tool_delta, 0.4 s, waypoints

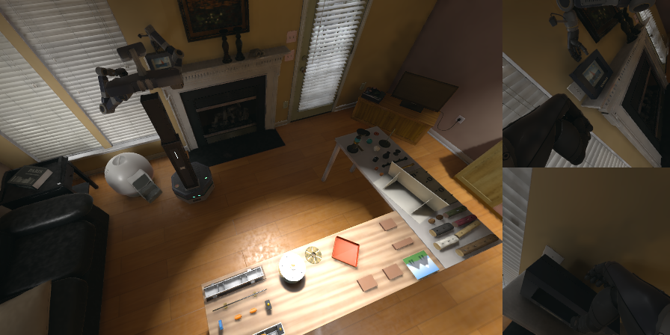R -957 865 2124, -1 100 0, -36 0 93, 74, tips 15 3 124, 21 91 126, 4 92 125, -12 91 122, -27 92 108. L -1174 967 1809, 14 93 34, -36 37 -86, 0, tips 21 -44 80, 17 -47 124, 6 -43 74, -10 -40 66, -22 -38 60. Base. Camera 1587, -3 79 61, 100 3 0

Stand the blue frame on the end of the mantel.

R500428482500500500499t500500501i500500500m500498500r500500500l500501500 L501500500t501500500i499499501m500500501r500500500l500500500 B500500500
